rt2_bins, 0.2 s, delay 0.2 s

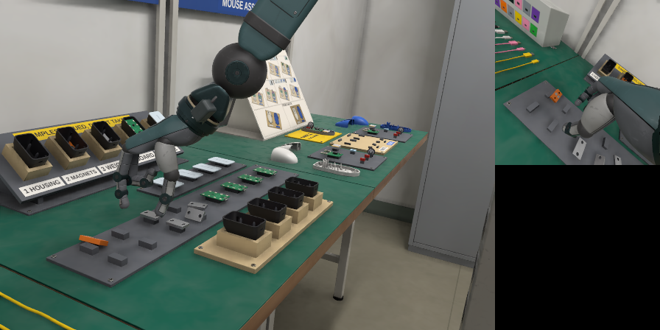R 352 -585 60, 20 3 -98, 16 -99 1, 28, tips 15 17 125, 16 76 126, 7 44 74. Base. Camera 842 -167 310, -86 -44 -28, -48 88 8

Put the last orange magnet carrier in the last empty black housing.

0 141 120 125 129 126 127 181 128 128 128 128 128 128 128 128 128 128 128 128
